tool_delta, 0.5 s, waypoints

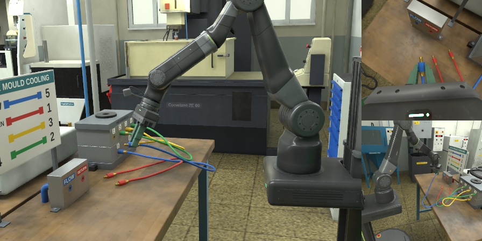R -164 356 1185, -42 89 -17, -39 0 92, 16. Base. Camera 527, -1 23 97, 100 3 0

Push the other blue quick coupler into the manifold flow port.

R589443602473500552484 B500500500
